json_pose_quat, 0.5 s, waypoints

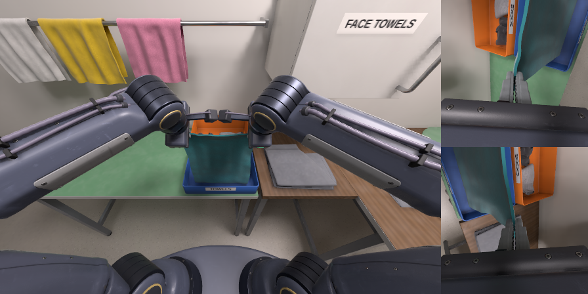R 409 -96 323, 61 -1 -79, 79 0 61, 3. L 411 107 323, 61 0 -79, -79 0 -61, 3. Base. Head 0 45. Camera 52 0 623, 71 0 -71, 0 -100 0
{"right": {"position": [0.409, -0.096, 0.323], "rotation": [0.229, 0.671, 0.668, 0.226], "gripper": 0.003}, "left": {"position": [0.411, 0.107, 0.323], "rotation": [0.227, -0.670, 0.670, -0.227], "gripper": 0.003}, "base": [0.000, 0.000, 0.000], "head": [0.001, 0.786]}

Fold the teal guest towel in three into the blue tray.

{"right": {"position": [0.428, -0.096, 0.290], "rotation": [0.216, 0.675, 0.672, 0.213], "gripper": 0.000}, "left": {"position": [0.430, 0.107, 0.289], "rotation": [0.214, -0.674, 0.674, -0.214]}}
